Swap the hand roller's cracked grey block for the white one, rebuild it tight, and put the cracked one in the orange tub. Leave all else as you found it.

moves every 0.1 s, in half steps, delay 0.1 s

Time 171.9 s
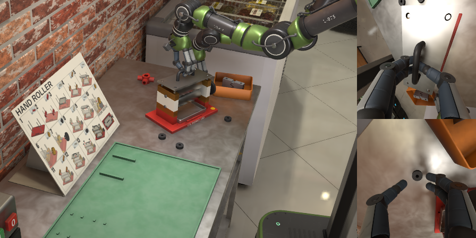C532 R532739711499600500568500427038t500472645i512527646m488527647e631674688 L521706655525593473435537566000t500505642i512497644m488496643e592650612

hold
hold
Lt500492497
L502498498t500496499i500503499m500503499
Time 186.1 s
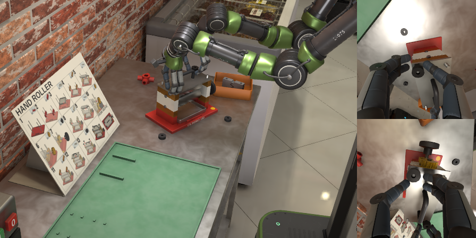C532 R530710672500600500585500447026t500477646i512521647m488520647e628673678 L509710631500600500453500588026t500522645i512480646m488479646e599663590

R528498562i500501500 L555498542m500499501
R505500556t500508498 L534500551t500492498m500499500
R474498535t500507498 L498498545t500491498
R454498507t500502499 L463498530t500497499
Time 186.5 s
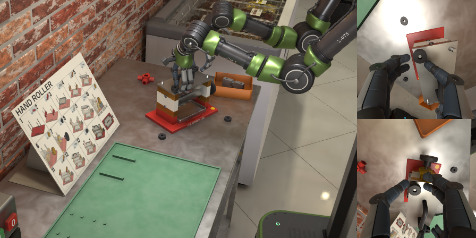C532 R534709679500600500585500448028t500476646i512521647m488521647e633675681 L516710635500600500453500588029t500525646i512479646m488479647e605667591

R444500474 L440500503
R456500451 L437500479t500501500
R474500438m500492498 L449500459i500510498
R502500445m500490498 L472500450t500501501i500511498
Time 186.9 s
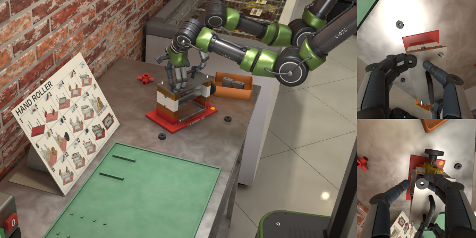C532 R528709678501600500585499448031t500478645i512523647m488529648e626672680 L511709638501600500452500588032t500522645i512470648m488476647e599662593

R527500462i500492499m500495499 L503500453m500508499
R547500491m500499500 L537500469i500501500m500508499
R557498524m500501500 L562498494i500499501m500503500
R547496544i500499500 L563496519
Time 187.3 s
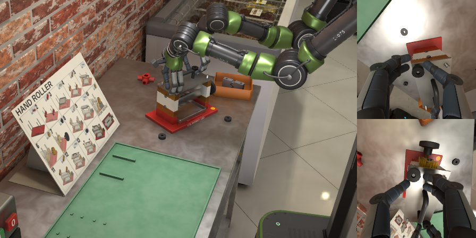C532 R530710672500600500585500447026t500478645i512521647m488520646e628673678 L509710631500600500453500588026t500523646i512480646m488479646e599663590

R522498553t500502500i500501500 L546498538i500499500m500499500
R505500548t500507499 L530500541t500492498
Rt500507499 L514498530t500491498
hold
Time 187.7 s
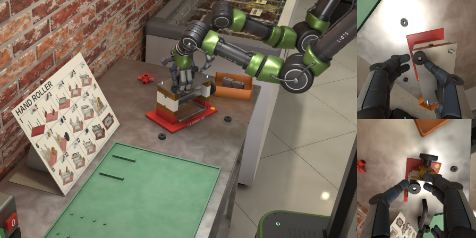C532 R534709679500600500585500448028t500477646i512521647m488521646e632675680 L515709636499600500453500588028t500524646i512479646m488479647e605667591

Rt500501500 Lt500499500
Rt500499500 Lt500501500
Lt500502500
hold
